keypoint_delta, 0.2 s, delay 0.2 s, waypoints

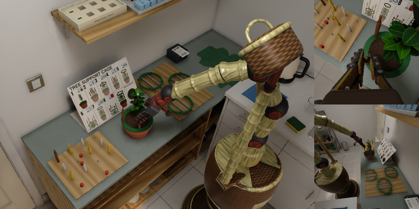R -21 1238 998, -49 86 13, 25 0 97, 12. Camera 1463, 5 75 66, 100 -6 0

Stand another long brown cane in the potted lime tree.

R503499502503500512498499489
